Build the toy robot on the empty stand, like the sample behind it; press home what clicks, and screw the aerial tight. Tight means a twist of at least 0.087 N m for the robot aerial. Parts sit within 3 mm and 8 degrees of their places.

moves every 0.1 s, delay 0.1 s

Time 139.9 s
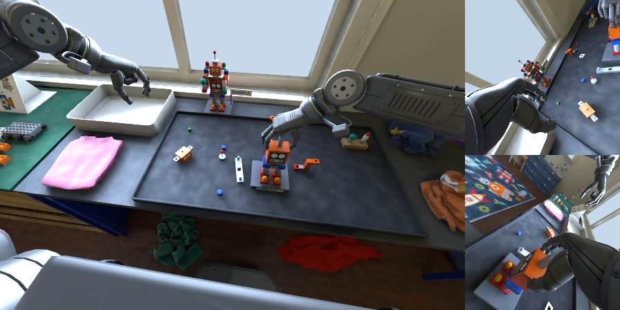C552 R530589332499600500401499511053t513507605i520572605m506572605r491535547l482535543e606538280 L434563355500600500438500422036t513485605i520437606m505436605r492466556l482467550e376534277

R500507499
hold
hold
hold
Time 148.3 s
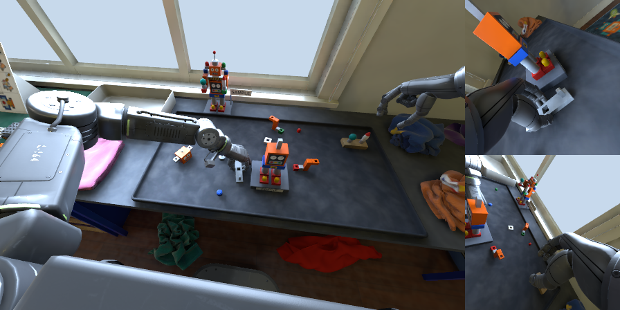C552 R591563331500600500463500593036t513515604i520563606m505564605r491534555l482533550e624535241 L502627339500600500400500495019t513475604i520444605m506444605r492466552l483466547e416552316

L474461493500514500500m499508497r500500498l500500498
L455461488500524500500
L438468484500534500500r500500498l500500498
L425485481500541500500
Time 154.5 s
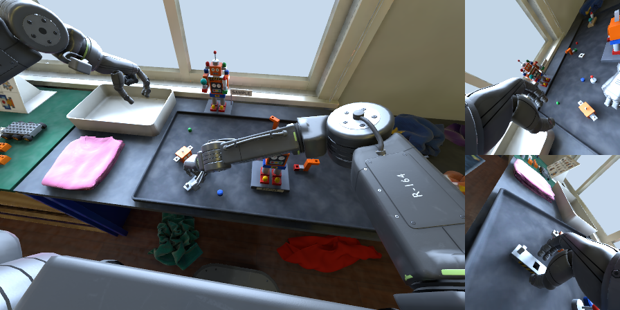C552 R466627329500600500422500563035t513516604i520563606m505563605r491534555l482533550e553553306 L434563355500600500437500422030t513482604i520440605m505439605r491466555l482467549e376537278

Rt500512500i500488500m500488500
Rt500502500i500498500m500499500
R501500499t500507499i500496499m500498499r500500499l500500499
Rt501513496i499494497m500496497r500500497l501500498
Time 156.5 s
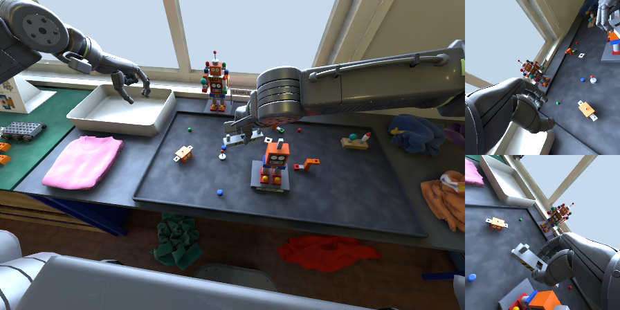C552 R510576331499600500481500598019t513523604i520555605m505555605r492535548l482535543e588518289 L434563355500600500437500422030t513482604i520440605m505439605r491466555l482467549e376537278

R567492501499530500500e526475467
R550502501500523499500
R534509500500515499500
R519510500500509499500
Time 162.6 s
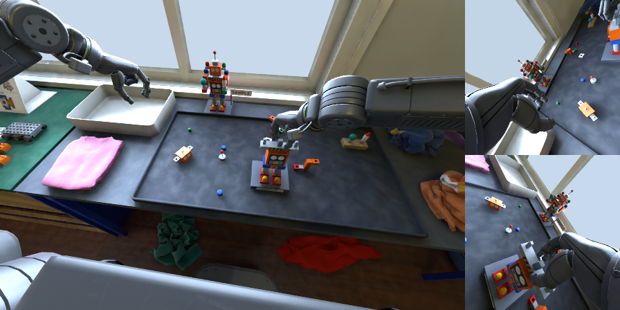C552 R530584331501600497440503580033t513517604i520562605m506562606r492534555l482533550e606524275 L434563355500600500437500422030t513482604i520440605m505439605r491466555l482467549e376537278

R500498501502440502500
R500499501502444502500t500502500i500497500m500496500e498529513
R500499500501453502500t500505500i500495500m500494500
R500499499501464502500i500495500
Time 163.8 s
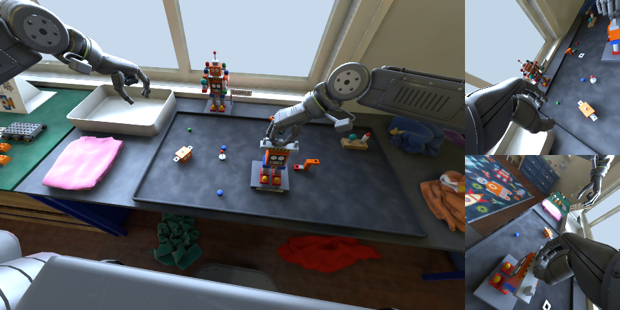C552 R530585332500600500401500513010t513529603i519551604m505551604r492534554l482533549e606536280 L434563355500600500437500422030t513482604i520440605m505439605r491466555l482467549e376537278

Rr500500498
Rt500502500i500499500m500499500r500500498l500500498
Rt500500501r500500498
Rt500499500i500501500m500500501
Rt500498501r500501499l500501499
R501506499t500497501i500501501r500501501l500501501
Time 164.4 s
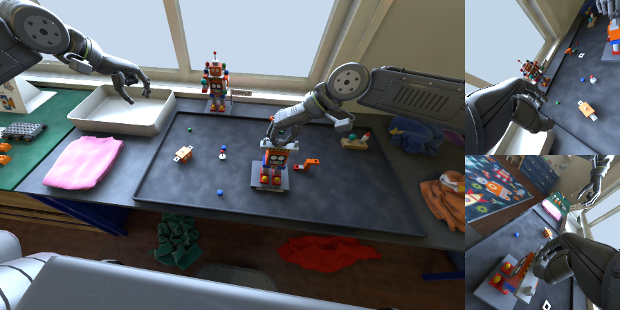C552 R530585332500600500401500513009t513529603i519551604m505550605r492534550l482534546e606536280 L434563355500600500437500422030t513482604i520440605m505439605r491466555l482467549e376537278

R501507499t500497501i500502501m500501501
R501508499r500500502l500500502
R501509499t500496501
R501511499r500499502l500499501
Rl500499501e500500500
R502512499
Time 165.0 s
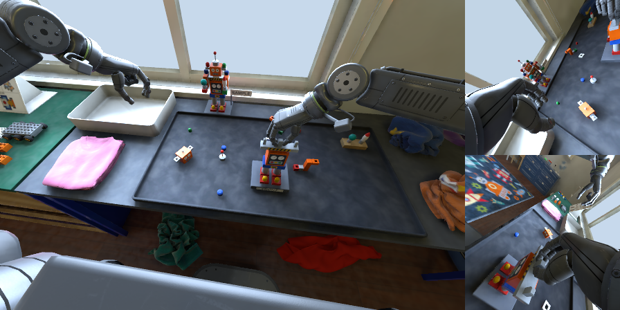C552 R530586333499600500401499513009t513528603i519550604m505550604r492534553l482533548e606536280 L434563355500600500437500422030t513482604i520440605m505439605r491466555l482467549e376537279

hold
hold
hold
R502507499
R501503499
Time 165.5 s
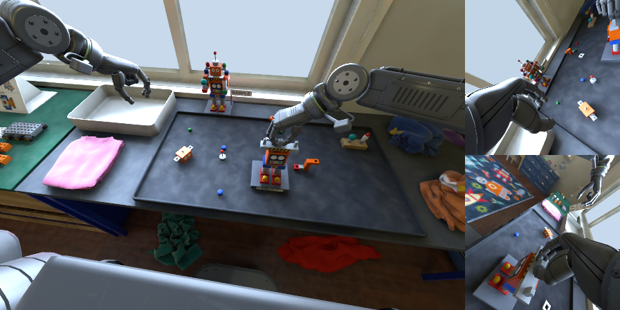C552 R530586333499600500401499513009t513528603i519550604m505550604r492534554l482533548e606535281 L434563355500600500437500422030t513482604i520440605m505439605r491466555l482467549e377537279

R501501499l500500501
R501498499t500497501i500502501
R501495499t500499500i500501500m500501500l501500500
R501491499t500501500l500500499
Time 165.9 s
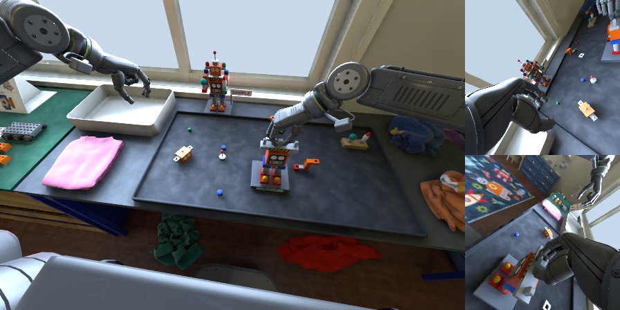C552 R530585332500600499401500513012t513526604i519552605m505551605r492534554l482533549e606535280 L434563355500600500437500422030t513482604i520440605m505439605r491466555l482467549e376537278

R501484499501500500500t500500499
R501480501t500501500i500499500m500499500
R502485510501502500500t500499500i500501500m500501500
R503495522500505500500t500496500i500504500m500504500
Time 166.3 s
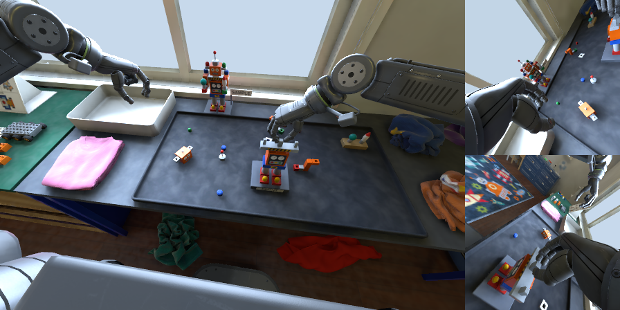C552 R530580333500600500401500513011t513527603i519551605m505551605r492534554l482533548e605533279 L434563355500600500437500422030t513482604i520440605m505439605r491466555l482467549e376537278

R504516538500508500500t500489500i500511500m500512500r500500501l500500501e484507518
R505536551500510500500t499488501i500512501m500513501e478517525
R506552558500511500500i500510501l501500502e473526529
R507563561501512500500m500505500r500500501e468535532
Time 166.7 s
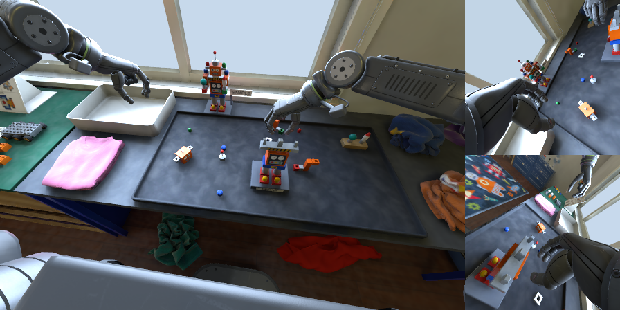C552 R531588346500600499402500522035t513516604i519563605m505563605r492534554l482533549e600537286 L434563355500600500437500422030t513482604i520440605m505439605r491466555l482467549e376537278

R507569560501512500500t500497500e464539530
R507571558501512499500
R506569552501511499500
R506563545502509499500
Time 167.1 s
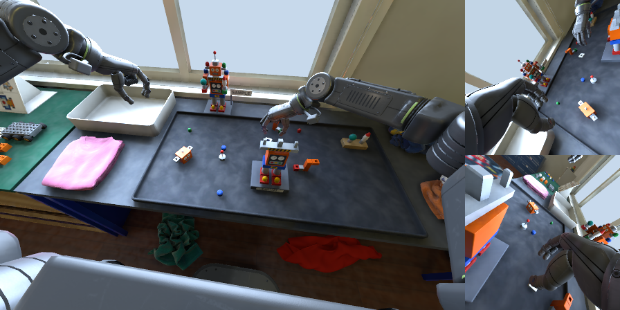C552 R533608365499600498406500534040t512513604i519565606m505565605r492534555l482533550e588549295 L434563355500600500437500422030t513482604i520440605m505439605r491466555l482467549e376537278

R504552533502507499500
R503540523
R502526513501503500500
R502515507501502500500
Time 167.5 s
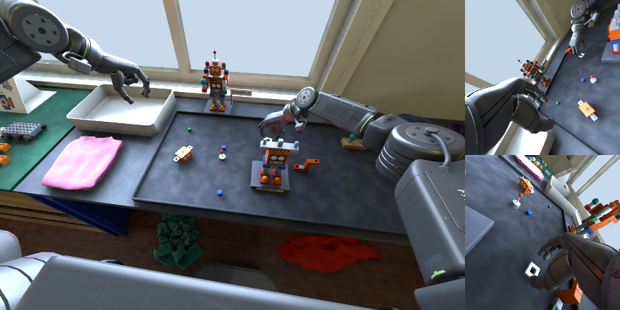C552 R535622374500600499408500539040t512513604i519565606m505565605r492534555l482533550e578559299 L434563354500600500437500422030t513482604i520440605m505439605r491466555l482467549e376537278

hold
R501503500
R500501499
hold
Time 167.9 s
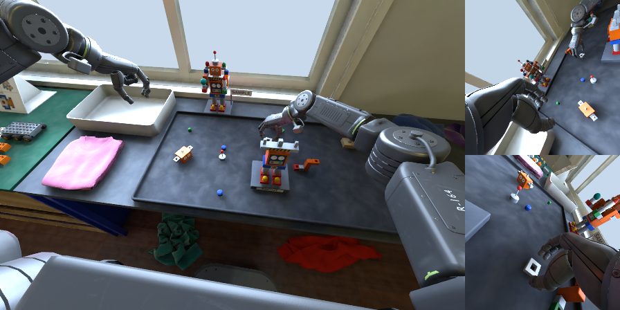C552 R535624375500600500408500540040t512513604i519565606m505565605r492534555l482533550e577561299 L434563355500600500437500422030t513482604i520440605m505439605r491466555l482467549e376537278

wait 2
R501503498
R501508498
R501512498
R501513498t500503500i501497499m500498500
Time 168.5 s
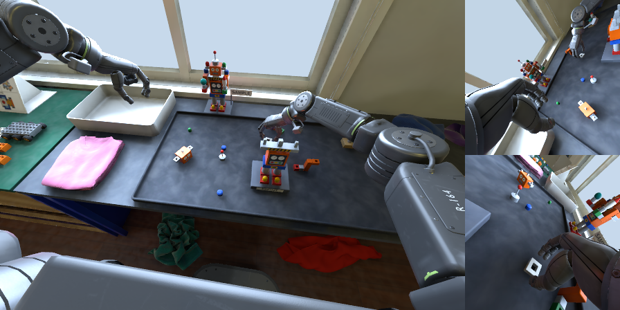C552 R535626375500600500408500540040t512513604i519565606m505565605r492534555l482533550e576562299 L434563355500600500437500422030t513482604i520440605m505439605r491466555l482467549e376537278

R500509499t500509500i501491499m500492500
R500505499t500512500i500488500m500488500
Rt500501500i500499500m500499500
Rt501506499i499499500m500499499r500500499l500500499
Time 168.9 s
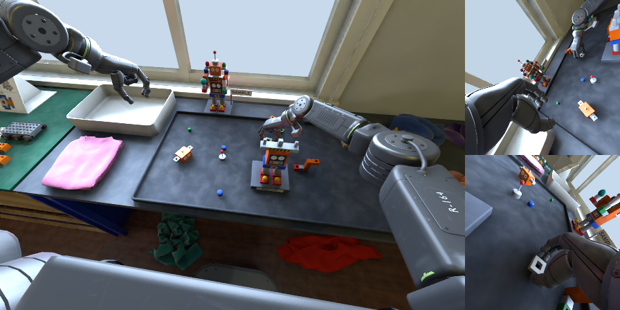C552 R535629375500600500408500540025t512520605i520557605m505558605r492534555l482533550e575564299 L434563355500600500437500422030t513482604i520440605m505439605r491466555l482467549e376537278

Rt501513497i499496499m500497498r500500498l500500498
R501499498t502518495i499491498m500492497r500500497
R501492497500501500500l501500498
R501483496500503500500i499490498m500491498r500500498l501500498e511485499
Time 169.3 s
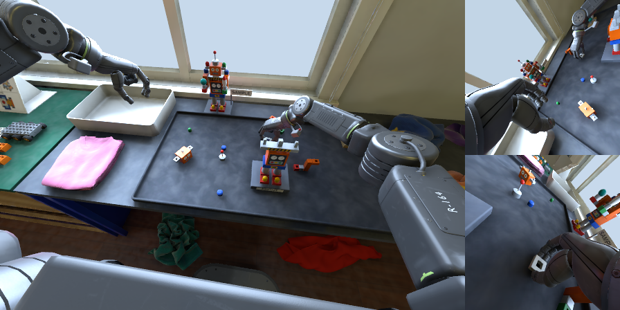C552 R535629375500600500408500540023t513523604i520558605m505559605r492534553l482533548e575564299 L434563355500600500437500422030t513482604i520440605m505439605r491466555l482467549e376537278

R500467490501509500500t501515496r500500498
R499452481501516500500r500500498l500500498
R498439469500524500500r499500498l500500498
R497431459500531500500e541416476
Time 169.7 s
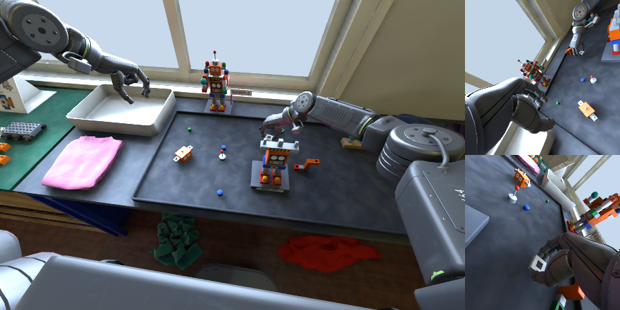C552 R534619372501600501413500549023t513522604i520557605m506558605r492533551l483533546e586551296 L434563354500600500437500422030t513482604i520440605m505439605r491466555l482467549e376537278

R496427452499537501500m499492497r500500498l500500498e529405472
R495427446499541502500e523412467
R495428443499544502500e518427464
R495430442500546501500e512439464
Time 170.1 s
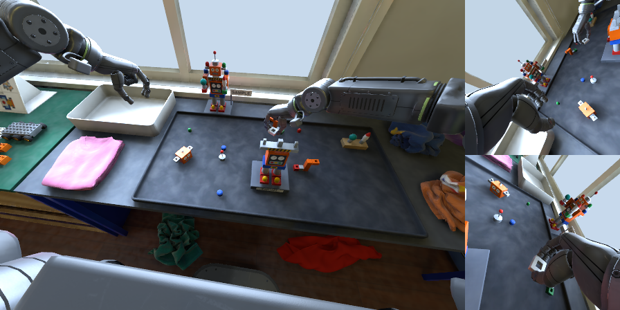C552 R533598358501600500438501578023t513522604i520557605m505558605r492533549l482533544e595524287 L434563355500600500437500422030t513482604i520440605m505439605r491466555l482467549e376537278

R495434443501547501500t501517495r499501499l500501499e504446468
R495441445501547500500e495450473
R496458451501542500500e489460481
R497476460501535500500e486471490
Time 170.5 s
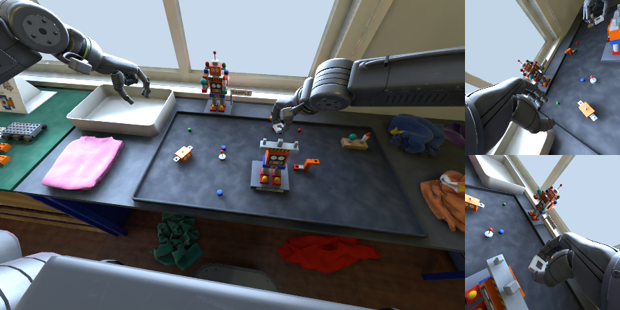C552 R531578341500600500482500598023t512522604i520557605m505558605r491534548l482534543e595509278 L434563355500600500437500422030t513482604i520440605m505439605r491466555l482467549e376537278

R499495472500524499500r500501499l500501500
R500506483500515499500
R500510491
R501509495500504500500
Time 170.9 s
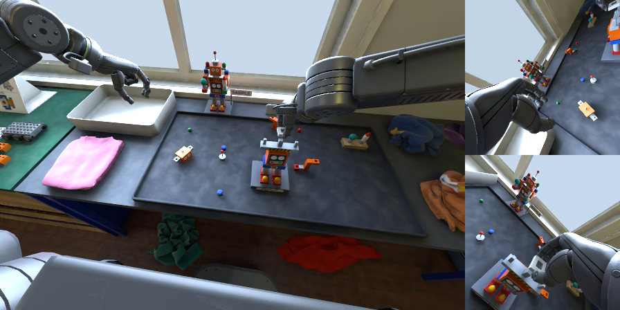C552 R530576333500600500508500600023t512522604i520557605m505558605r491535547l482534543e592505277 L434563355500600500437500422030t513482604i520440605m505439605r491466555l482467549e376537278

hold
hold
hold
hold
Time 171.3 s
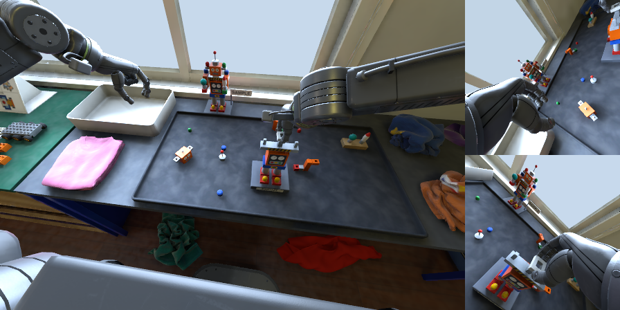C552 R530578332500600500510500599023t512522604i520557605m505558605r491535547l482535543e592505278 L434563355500600500437500422030t513482604i520440605m505439605r491466555l482467549e376537278

hold
R500501499499500501500
R500503499499501502500
R500505499
R501506499
R501507499
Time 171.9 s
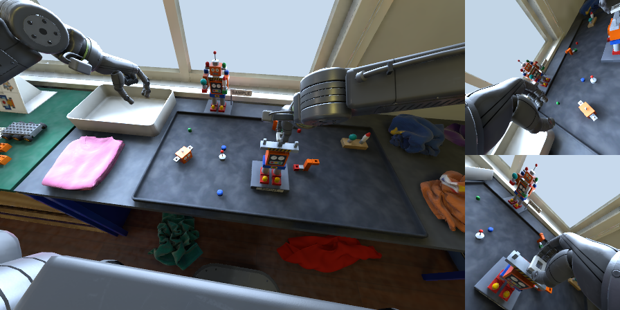C552 R530579332498600499511501599023t512522604i520557605m505558605r491535547l482535543e592506278 L434563355500600500437500422030t513482604i520440605m505439605r491466555l482467549e376537278

R501507499
R500507499
R500507499
R500508498
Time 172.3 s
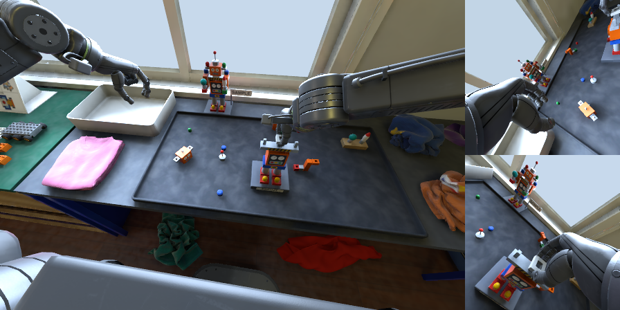C552 R530581332498600499511501599023t512522604i520557605m505558605r491535547l482535543e592508279 L434563355500600500437500422030t513482604i520440605m505439605r491466555l482467549e376537278

R501508498
R501508499
R501507499
R501507499
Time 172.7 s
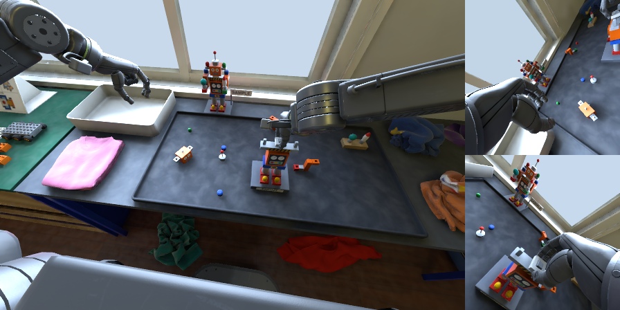C552 R530584332498600499511501599023t512522604i520557605m505558605r491535547l482535543e592509280 L434563355500600500437500422030t513482604i520440605m505439605r491466555l482467549e376537278

R501507499
hold
hold
R501499499
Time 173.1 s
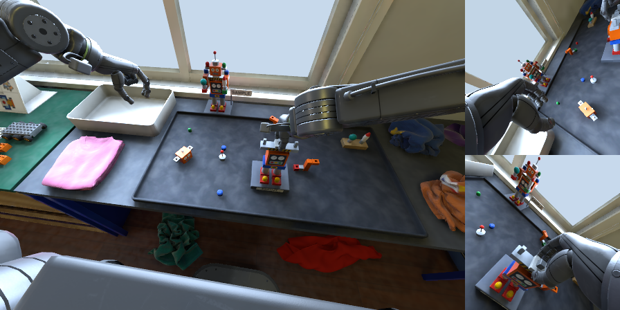C552 R530585332498600500511501599023t512522604i520557605m505557605r491535547l482535543e592510281 L434563355500600500437500422030t513482604i520440605m505439605r491466555l482467549e376537278

hold
hold
R501500499
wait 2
Rt502514496i499492498m500494498r500501500
Rt501506499i500497499m500497499
Rt500499500i500501500m500501500r500499500
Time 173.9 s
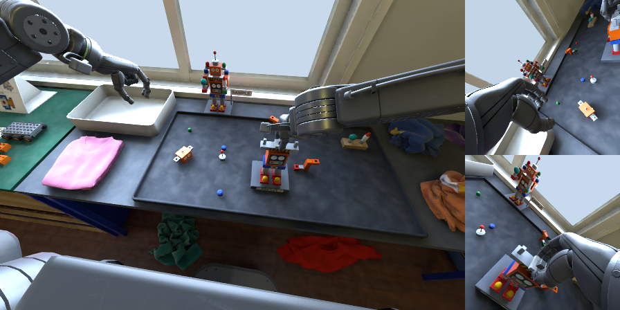C552 R530585332498600499511501599023t512522604i520557605m505558605r492535547l482535543e592510281 L434563355500600500437500422030t513482604i520440605m505439605r491466555l482467549e376537278

Rr500499500
Rt500499500i500502500m500502500
Rt500498500i500502500m500502500
Rt500496500i500505500m500505500
Rt500495500i500505500r500500502l500499503
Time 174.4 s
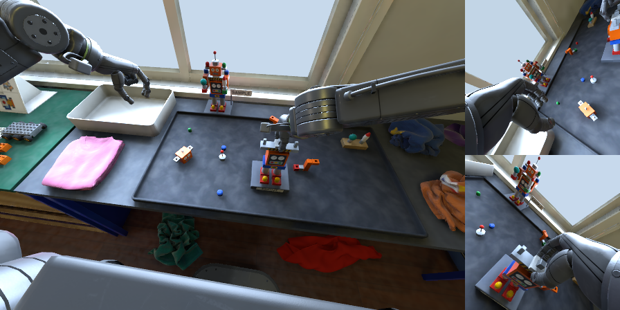C552 R530585332498600499511501599030t512518604i520561605m505561605r492535547l482535543e592510281 L434563355500600500437500422030t513482604i520440605m505439605r491466555l482467549e376537278

Rr500499505
Ri500501500r500499504l500499505
hold
R501493499r500500502l501499503
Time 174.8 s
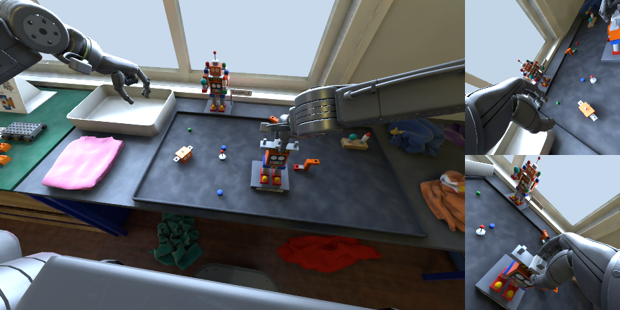C552 R530585332498600499511501599037t512515604i520564605m505564605r492534552l482533548e592510281 L434563355500600500437500422030t513482604i520440605m505439605r491466555l482467549e376537278

R502486499i500501500
R512477504500499500500r500500502
R526472510500498500500r500500502l500500501
R546478519500496500500
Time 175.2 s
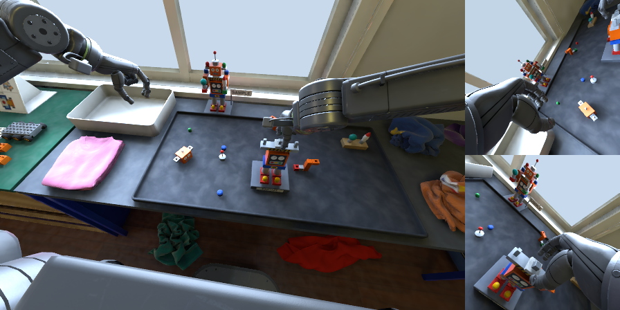C552 R533580333498600499510501599037t512514604i520565605m505564605r492533554l482533549e595508278 L434563355500600500437500422030t513482604i520440605m505439605r491466555l482467549e376537278

R562489527501495500500
R574503532501494500500r500500501e542533473
R578514534501494499500e539540477
R580522534501494499500e534545481
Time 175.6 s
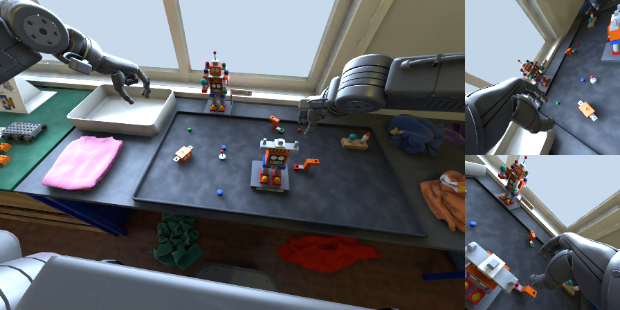C552 R552579342498600499505501600037t512514604i520565605m505564605r492533555l482533550e607516269 L434563355500600500437500422030t513482604i520440605m505439605r491466555l482467549e376537278

R579527533501494499500
R578531533501495499500
R577534532501495499500
R576537532501495499500
